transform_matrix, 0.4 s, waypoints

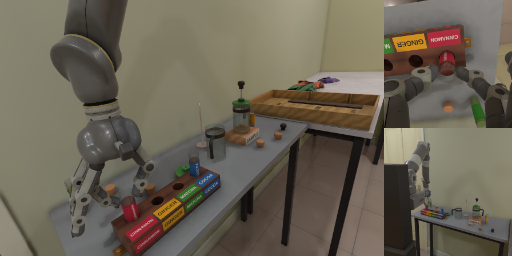R 584 118 113, 1 1 -100, 35 93 1, 24, tips 0 -26 175, 30 97 176, 0 21 178, -30 95 176. Base. Camera 250 297 382, 56 -75 -36, -82 -56 -10
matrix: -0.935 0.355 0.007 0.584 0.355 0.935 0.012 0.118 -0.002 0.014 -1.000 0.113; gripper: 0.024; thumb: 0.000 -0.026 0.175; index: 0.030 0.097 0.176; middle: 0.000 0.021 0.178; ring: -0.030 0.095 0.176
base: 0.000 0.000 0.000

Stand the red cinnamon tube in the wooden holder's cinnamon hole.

matrix: -0.935 0.355 0.007 0.584 0.355 0.935 0.012 0.118 -0.002 0.014 -1.000 0.114; gripper: 0.028; thumb: 0.000 -0.028 0.175; middle: 0.000 0.024 0.178
